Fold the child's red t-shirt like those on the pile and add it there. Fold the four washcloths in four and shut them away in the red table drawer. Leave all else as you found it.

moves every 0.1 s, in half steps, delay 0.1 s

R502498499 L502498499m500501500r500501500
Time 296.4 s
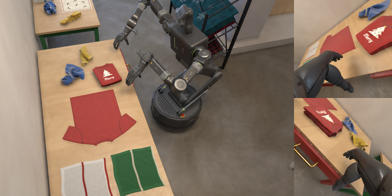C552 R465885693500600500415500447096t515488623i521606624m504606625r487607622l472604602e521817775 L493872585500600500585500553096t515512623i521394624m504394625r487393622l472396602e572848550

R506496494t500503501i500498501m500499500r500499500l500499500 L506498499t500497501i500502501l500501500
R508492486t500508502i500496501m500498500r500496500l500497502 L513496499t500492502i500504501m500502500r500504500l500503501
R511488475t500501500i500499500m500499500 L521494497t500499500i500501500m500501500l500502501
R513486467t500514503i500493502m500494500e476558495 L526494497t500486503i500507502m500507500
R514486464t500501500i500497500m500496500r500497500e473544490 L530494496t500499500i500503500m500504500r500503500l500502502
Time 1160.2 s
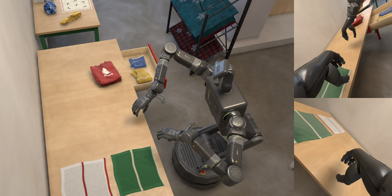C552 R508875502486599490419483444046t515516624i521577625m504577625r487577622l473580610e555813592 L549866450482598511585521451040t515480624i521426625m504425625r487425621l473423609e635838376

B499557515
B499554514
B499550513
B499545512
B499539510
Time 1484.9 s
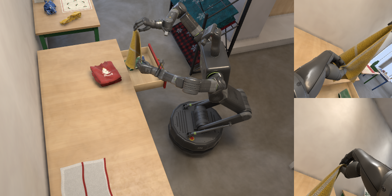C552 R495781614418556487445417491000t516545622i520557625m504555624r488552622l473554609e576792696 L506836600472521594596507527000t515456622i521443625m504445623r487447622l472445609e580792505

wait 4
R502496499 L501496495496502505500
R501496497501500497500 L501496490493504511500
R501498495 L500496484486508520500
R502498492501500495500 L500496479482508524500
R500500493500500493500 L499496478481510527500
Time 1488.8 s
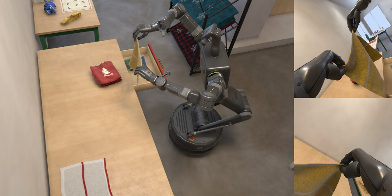C552 R496801614448585490417447484000t516545622i520557625m504555624r488552622l473554609e574792693 L503828562452574547560567455000t515455622i521443625m504445623r487447622l472445609e602793484

R506530503501500490500e499504503 L499486482490474487500e518452527
R507530500502500492500 L499488482490476487500e513470518
R509532495502500492500 L501490481488476484500e509482511
R509538492501500490500 L502490480488474484500e505486509
R510540489501500490500 L502486480488472484500e501488509
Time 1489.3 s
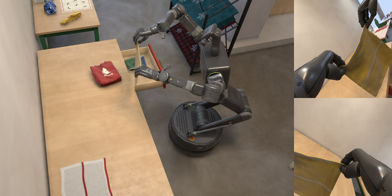C552 R498810614454589492413454483000t516545622i520557625m504555624r488552622l473554609e573794693 L502826556454584530576555465000t515455622i521443625m504445623r487447622l472445609e606786488

R512542488501500490500 L500486479488472484500e494490510
R513546486502498492500 L500486479487472482500e491492512
R510542485502498492500 L498488480488474484500e487492514
R507534489500500493500 L501490486490478487500e489492513
R507522492501500495500 L501492490493486492500e492494510
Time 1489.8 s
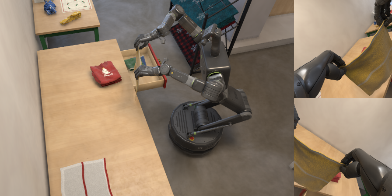C552 R500821610462592493410461482000t516545622i520557625m504555624r488552622l473554609e571796692 L502824550461592511589540479000t515455622i521443625m504445623r487447622l472445609e604784490

R507510496501500497500 Le494498506
L502496499497498499500
hold
hold
hold
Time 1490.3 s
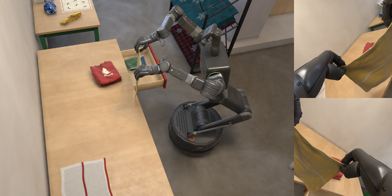C552 R501823609463593493409463482000t516545622i520557625m504555624r488552622l473554609e570796691 L502823548463593507591537482000t515455622i521443625m504445623r487447622l472445609e604783491

hold
hold
L499498503
hold
hold
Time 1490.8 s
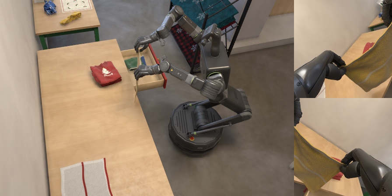C552 R501823609463593493409463482000t516545622i520557625m504555624r488552622l473554609e570796691 L502823548463593507591537482000t515455622i521443625m504445623r487447622l472445609e604783491

hold
hold
hold
hold
hold
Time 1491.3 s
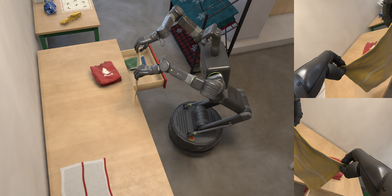C552 R501823609463593493409463482000t516545622i520557625m504555624r488552622l473554609e570796691 L502823549463593507591537482000t515455622i521443625m504445623r487447622l472445609e603783491

hold
hold
hold
hold
hold
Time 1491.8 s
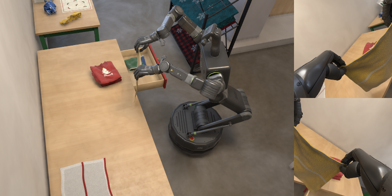C552 R501823609463593493409463482000t516545622i520557625m504555624r488552622l473554609e570796691 L502823549463593507591537482000t515455622i521443625m504445623r487447622l472445609e603783491

hold
B500501499
B499506496
B498513491
B496521485
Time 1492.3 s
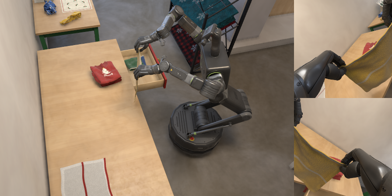C552 R501823610463593493409463483000t516545622i520557625m504555624r488552622l473554609e571796691 L501823549463593507591537482000t515455622i521443625m504445623r487447622l472445609e603783491

B495528479
B494536474
L503498498 B493542469
B492548466
B492553462
